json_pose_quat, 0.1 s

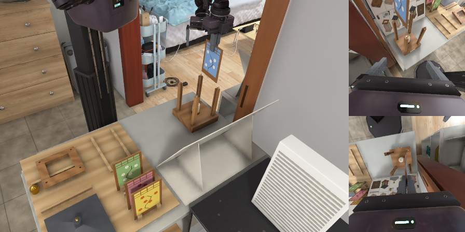R 532 43 353, -1 0 -100, 49 87 -1, 3. L 410 204 267, 29 -58 -76, -90 -44 0, 110. Base. Camera 826 -838 814, -34 66 -67, 87 49 4
{"right": {"position": [0.532, 0.043, 0.353], "rotation": [0.002, -0.255, -0.967, 0.003], "gripper": 0.003}, "left": {"position": [0.410, 0.204, 0.267], "rotation": [0.181, 0.798, -0.495, 0.292], "gripper": 0.110}, "base": [0.000, 0.000, 0.000]}

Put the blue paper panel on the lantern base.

{"right": {"position": [0.530, 0.060, 0.342], "rotation": [0.000, -0.230, -0.973, -0.002], "gripper": 0.000}}
